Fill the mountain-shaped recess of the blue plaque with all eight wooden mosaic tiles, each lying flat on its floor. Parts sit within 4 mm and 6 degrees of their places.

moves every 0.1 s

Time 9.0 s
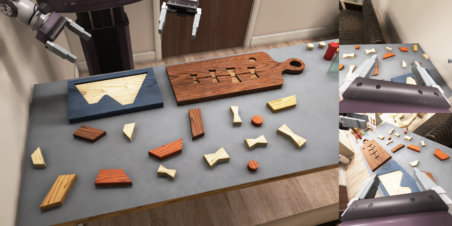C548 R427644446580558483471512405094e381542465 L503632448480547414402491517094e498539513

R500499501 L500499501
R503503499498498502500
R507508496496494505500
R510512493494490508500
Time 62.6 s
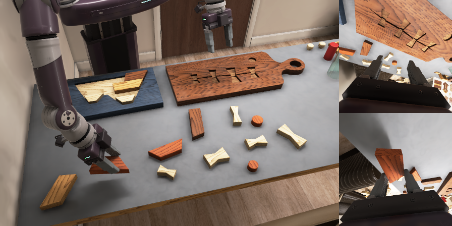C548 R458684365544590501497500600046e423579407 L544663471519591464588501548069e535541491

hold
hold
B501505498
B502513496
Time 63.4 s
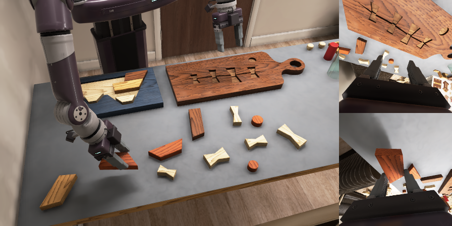C548 R464685369544590501499500600046e433579413 L553663472518591464589500546069e547541493

B508552482
B509557480
B509561479
B510565478
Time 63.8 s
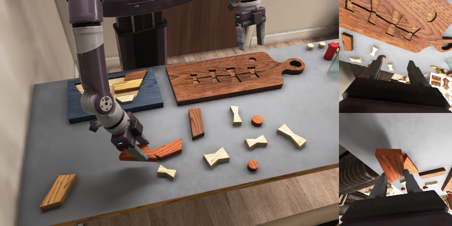C548 R481685376544590498506500600046e450579421 L576663474516591463592500540069e568541494

B510566477
B511568477
B511567477
B510565478
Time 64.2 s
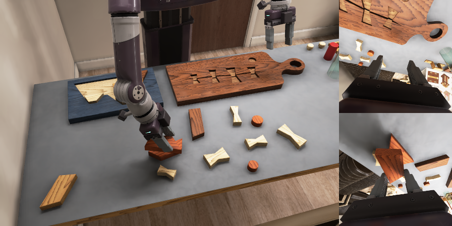C548 R497684383544590495512500599046e472579431 L598663474514591462594500534069e595541495

B509563478
B509558480
B508553482
B507547484
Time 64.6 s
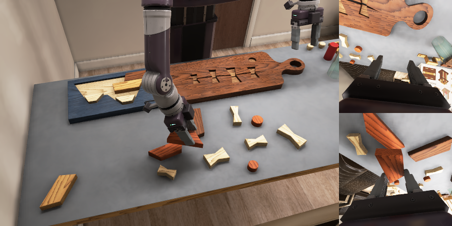C548 R516684389543590492519500598046e491579438 L623663473511591461596500527069e618541494

B506540486
B505532489
B503523492
B502514495
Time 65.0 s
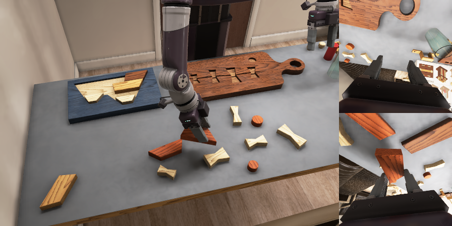C548 R526684391543590490523500597046e502579441 L636664472509591460597501524069e631541493

L497498501
hold
hold
hold
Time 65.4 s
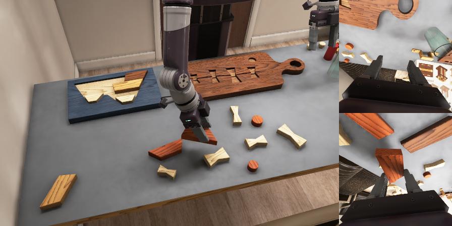C548 R526685392543590490523500597046e503579441 L636663471509591460597500523069e632541493

hold
hold
R498495503500506500500
R495492504500512500500
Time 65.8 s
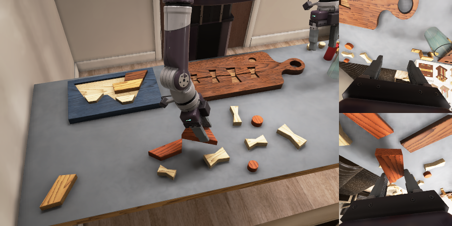C548 R526684392542590489526500596046e503577442 L636663471509591460597500523069e632541493

R493493505500516500500
R493495505500518500500
R493495505500518500500
R493496505500518501500
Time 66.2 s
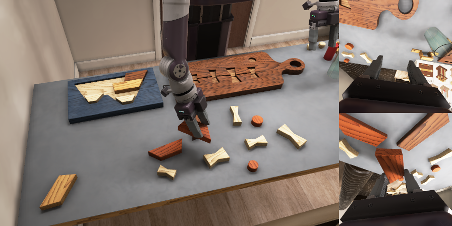C548 R522682393538590478551500586046e503572444 L636663471509591460597500523069e632541493

R493497506500518501500
R493497506500518500500
R492497506500518500500
R491497507500518500500
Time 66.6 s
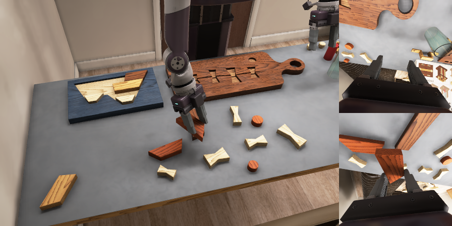C548 R519681395530590468573500569046e504568448 L636663471509591460597500523069e632541493

R491497507500518500500
R491498507500518500500
R491498508500518501500
R491498508501519501500
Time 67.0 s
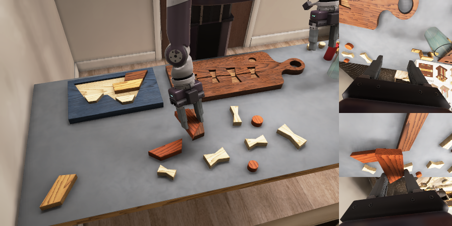C548 R515680398520590461589500546046e505567454 L636663471509591460597500523069e632541493

R491498508501518500500
R490498508500518500500
R489498508500518500500
R489498509500519500500
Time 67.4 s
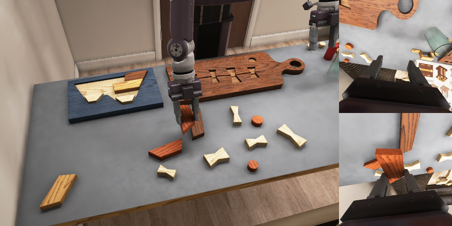C548 R511680400510590458597500522046e506567460 L636663471509591460597500523069e632541493

R489498510500519501500
R489498510500518501500
R488498510500518501500
R488499511500519500500
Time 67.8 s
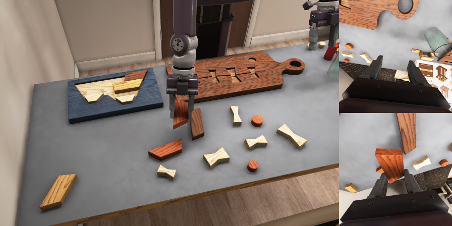C548 R505679405496590457600500491046e508570469 L636663471509591460597500523069e632541493

R487499511500519500500
R486498511500518501500
R486498512499518501500
R486499513499518501500
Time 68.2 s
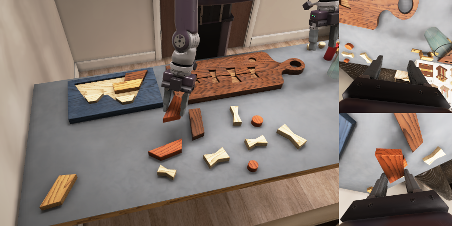C548 R500679409485590459594500466046e509572475 L636663471509591460597500523069e632541493

R486499514500518500500
R485499514500518500500
R483499516500519500500e499494496 Le500500501
R482499517500519500500e498494496
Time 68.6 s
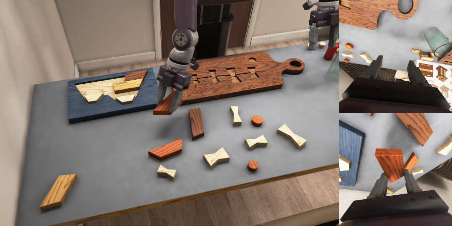C548 R493679415474590465579499438046e508570475 L636663471509591460597500523069e632541493

R481499519500519501500e497494496 Le500500500
R480499520500518501500e495494496 Le500500501
R478500523500518500500
R474500525500519500500
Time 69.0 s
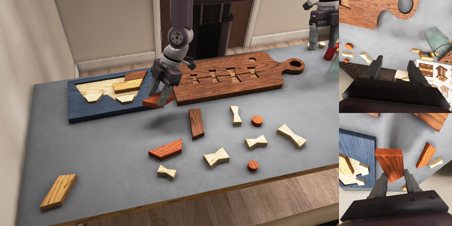C548 R484679424465590474558499419046e506568475 L636663471509591460597500523069e632541493

R470500529501518501500
R467501534501518500500
R464502537500516500500
R461503538500513501500
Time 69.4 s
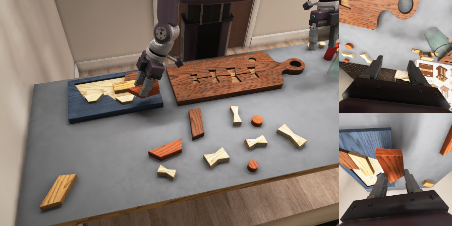C548 R469680438460590484535499406046e500567478 L636663471509591460597500523069e632541493

R462504538500509501500
R462504538500506501500
R462505538500504501500
R462507537
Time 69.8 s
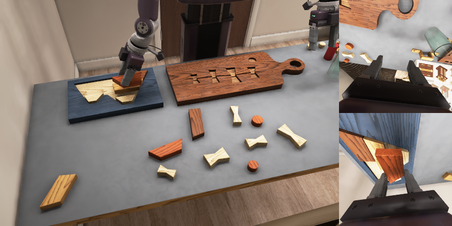C548 R454682452458590488525499403046e489566483 L636663471509591460597500523069e632541493

R463509536501501500500
R467511533
R474514526
R483514518
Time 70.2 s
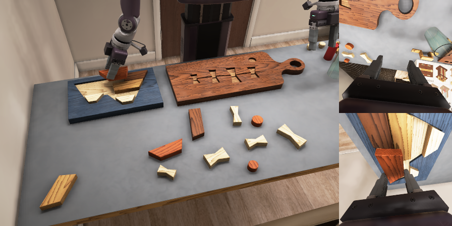C548 R437688467458590490524500403046e478570489 L636663472509591460597500523069e632541493

R492509510500500501500
R498502503
R501499501500500500500
hold
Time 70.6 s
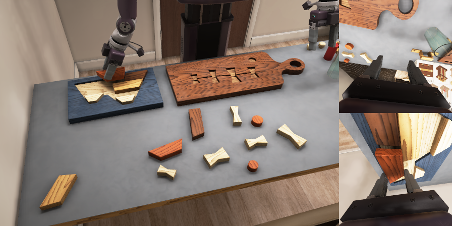C548 R435690470458590490523500403046e476572490 L636663471509591460597500523069e632541493

hold
hold
hold
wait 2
R498502500499500500500
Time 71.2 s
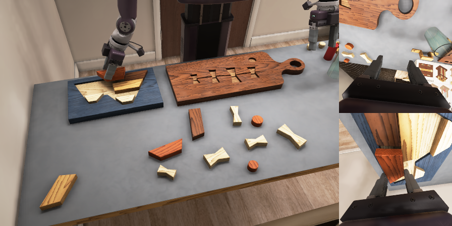C548 R435690470458590490523500403046e476572490 L636663471509591460597500523069e632541493

R496505499498500500500
R497506499
R500506500
R501506500
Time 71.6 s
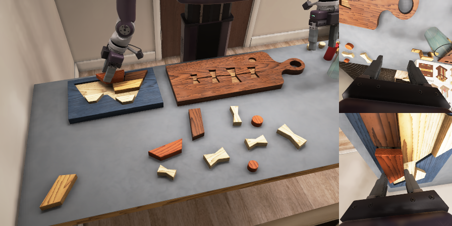C548 R434693469458590488523498403046e475575489 L636663471509591460597500523069e632541493

R501507500
R500508501
R500507501
R502505501
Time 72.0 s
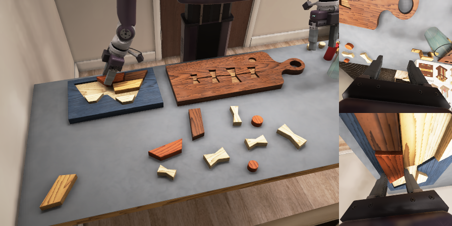C548 R434697469458590488523498403046e474579489 L636663471509591460597500523069e632541493

R503503502
hold
R500500501500501500510
R500500501500501500507
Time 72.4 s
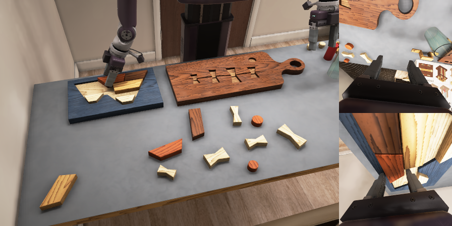C548 R434698469458590489523498403056e474579488 L636663471509591460597500523069e632541493

hold
hold
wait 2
R502485498e498485496 Le500500501
R506473493499499500500
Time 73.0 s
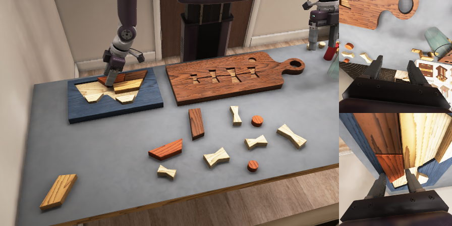C548 R435696469458590489522498403053e473577488 L636663471509591460597500523069e632541493

R516477481500498500500
R526486469500498500500
R531492462500497500500
R531496461500497500500
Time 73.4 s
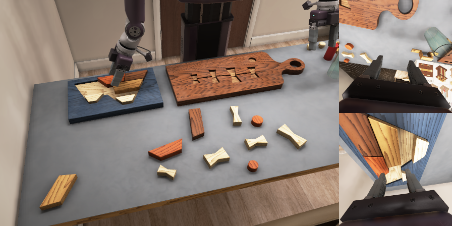C548 R445688457458590487526498403053e480570479 L636663472509591460597500523069e632541493

R531497462500497500500
R532497462500497500504
R532498462500496499500
R532499462500496499500
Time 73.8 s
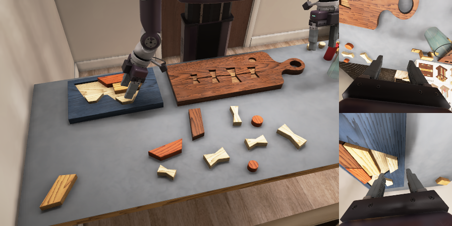C548 R459688440458590486530499405057e489569465 L636663471510591460597500523069e632541493

R531499462500497500500
R531499461500497500503
R531500461500496499500
R531501461
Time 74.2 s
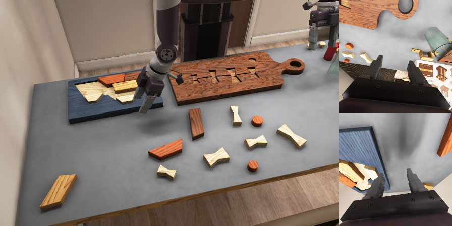C548 R473688423459590485534500406060e500570454 L636663471509591460597500523069e632541493

R531501462499497500500
R531501462499496500500
R531502462500496500500
R530504461500497500503
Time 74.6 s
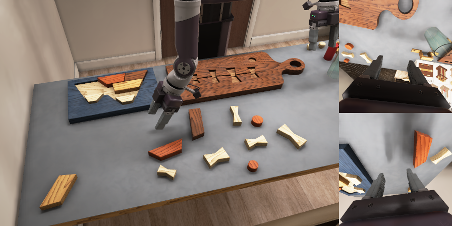C548 R486689406459590483538500408060e510574445 L636663471509591460597500523069e632541493

R529506461500497499500
R525508463500497499500
R512515474
R499520485
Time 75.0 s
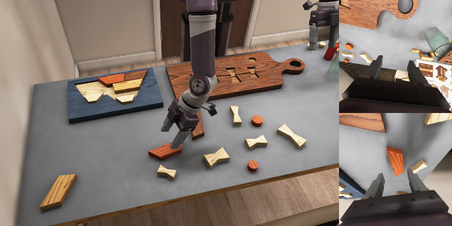C548 R497694391460590483541501409063e516584440 L636663471509591460597500523069e632541493

R495514494
R496505499
R498500501499499500500
R499499501
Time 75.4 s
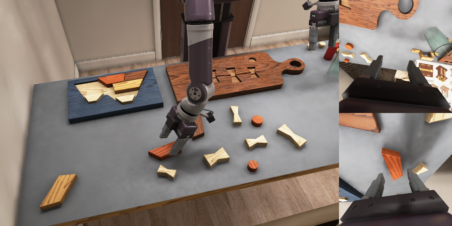C548 R495698389460590482542500409063e515589440 L636663471509591460597500523069e632541493

hold
hold
R497506499499500500491
R494512497499500500488
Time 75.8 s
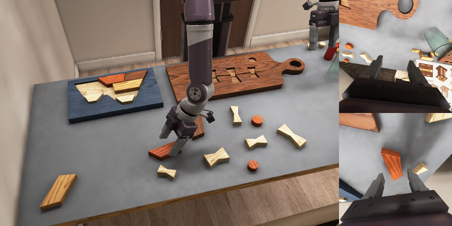C548 R495698389460590481542500409063e515590440 L636663471509591460597500523069e632541493

R495509498
R498503499
hold
hold
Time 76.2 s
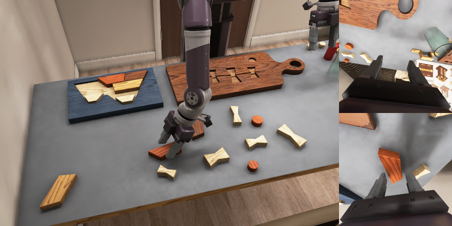C548 R494701388460590481542500409051e514593440 L636663471509591460597500523069e632541493

R500499502500500500460
R500499501500500500460
R500499501500500500490
R500499501500500500490
R500499501500500500490
hold
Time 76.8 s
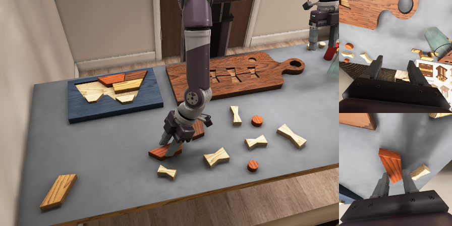C548 R494701388460590481542500409037e514594440 L636663471509591460597500523069e632541493

hold
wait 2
R500484501
R498469504
R491466515500501500500
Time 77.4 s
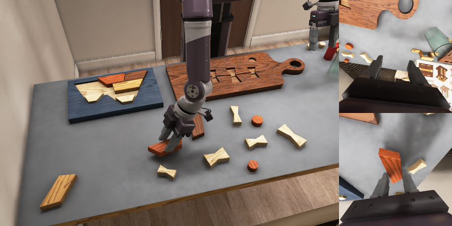C548 R493695388460590481542499409037e514587440 L636663471509591460597500523069e632541493

R482470528500503500500
R476478536501503500500
R473485540501504500500
R471490542501505500500
